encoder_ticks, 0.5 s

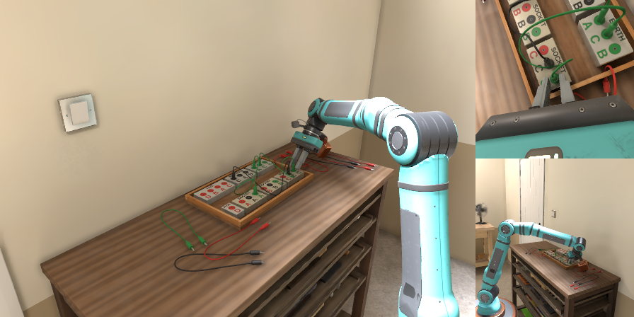R joints 21 14 91 30 92 60, 731 -137 56, -5 56 -83, 100 9 0, 19. Base. Camera -187 695 632, 77 -48 -41, -54 -84 -1
2288,2202,3081,2394,3091,2736,19,0,0,2048

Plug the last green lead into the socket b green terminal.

2292,2198,3064,2385,3098,2754,18,0,0,2048
